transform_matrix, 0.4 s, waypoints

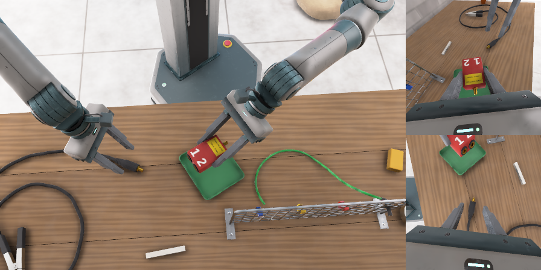R 381 -575 80, 29 20 -94, 56 -83 0, 59. L 510 -388 92, -6 -72 -69, -100 9 0, 60. Camera 742 -583 922, -31 23 -92, 61 79 -1
right matrix: 0.773 0.562 0.294 0.381 0.526 -0.827 0.197 -0.575 0.354 0.003 -0.935 0.080; gripper: 0.059
left matrix: -0.059 -0.996 -0.065 0.510 -0.690 0.087 -0.719 -0.388 0.722 0.002 -0.692 0.092; gripper: 0.060

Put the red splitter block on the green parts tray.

right matrix: 0.771 0.564 0.295 0.368 0.528 -0.826 0.199 -0.583 0.356 0.002 -0.935 0.143
left matrix: -0.058 -0.996 -0.064 0.518 -0.688 0.087 -0.720 -0.388 0.723 0.002 -0.691 0.066; gripper: 0.050
